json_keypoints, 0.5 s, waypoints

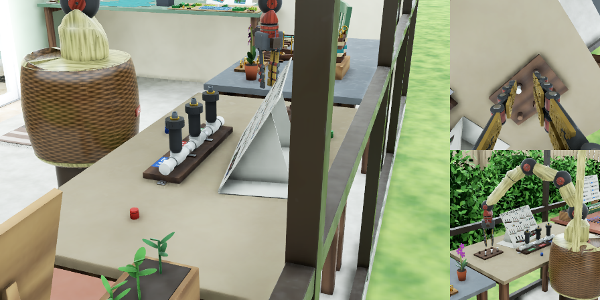R 651 111 117, -1 -1 -100, 79 61 -1, 30. Base. Camera 667 -1770 633, -8 92 -38, 100 9 -1
{"arm": {"points": [652.6, 111.5, 237.2, 631.8, 95.5, 117.5, 671.1, 126.0, 116.9]}, "base": [0.0, 0.0, 0.000]}

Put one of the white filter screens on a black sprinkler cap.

{"arm": {"points": [673.4, 128.5, 201.2, 666.4, 103.9, 81.3, 679.9, 151.8, 81.0]}, "base": [0.1, 0.1, 0.000]}
